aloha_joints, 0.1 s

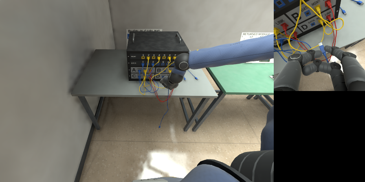R joints 104 60 -125 124 -58 -42 -81, 728 -410 931, 56 -18 -81, -61 -76 -25, 0, tips 0 -2 167, 15 24 178, -15 -25 119. Torso joints 755. Base. Head -14 46. Camera 134 -28 1571, 67 -16 -73, -24 -97 0
[1.808, 1.053, -2.181, 2.167, -1.009, -0.738, -1.409, 0.00, 0.000, -0.002, 0.167, 0.015, 0.024, 0.178, -0.015, -0.025, 0.119, 0.755, 0.000, 0.000, 0.000, -0.240, 0.806]

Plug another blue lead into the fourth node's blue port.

[1.730, 1.069, -2.117, 2.133, -0.978, -0.762, -1.475, 0.00, 0.000, 0.012, 0.157, 0.015, 0.003, 0.170, -0.015, -0.025, 0.119, 0.756, 0.000, 0.000, 0.000, -0.238, 0.806]
